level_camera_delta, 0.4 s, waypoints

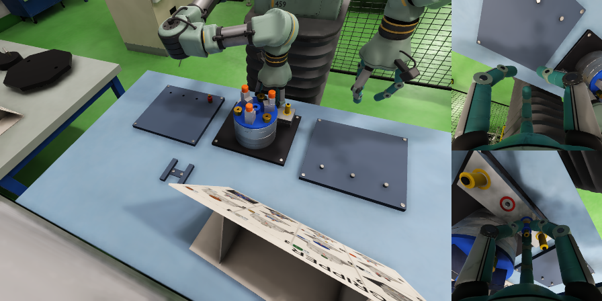R 99 529 586, 0 100 0, 99 0 -12, 11, tips 0 -14 145, 12 7 145, -12 7 145. L 307 412 466, 0 100 0, -83 0 -56, 39, tips 0 28 147, 24 -14 147, -24 -14 147. Base. Camera 590, -8 79 60, 99 10 0

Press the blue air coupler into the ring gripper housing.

R499518501500505500489t500516491i482488488m519489488 L500500500500500500501i500500500m500500500 B500500500
